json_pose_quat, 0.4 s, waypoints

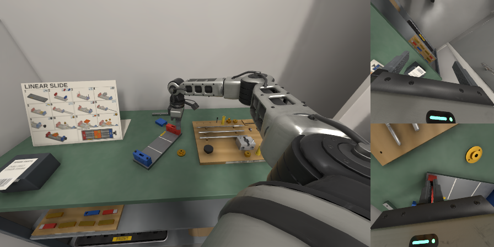R 499 -380 63, 0 0 -100, -64 77 0, 7. L 420 262 301, 0 0 -100, 0 100 0, 110. Base. Head -43 36. Camera 104 -60 451, 59 -55 -59, -68 -73 0
{"right": {"position": [0.499, -0.380, 0.063], "rotation": [0.000, 0.339, -0.941, -0.001], "gripper": 0.007}, "left": {"position": [0.420, 0.262, 0.301], "rotation": [0.000, -0.001, 1.000, 0.000], "gripper": 0.110}, "base": [0.000, 0.000, 0.000], "head": [-0.749, 0.628]}

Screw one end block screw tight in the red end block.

{"right": {"position": [0.500, -0.379, 0.063], "rotation": [0.000, 0.358, -0.934, -0.001], "gripper": 0.022}}
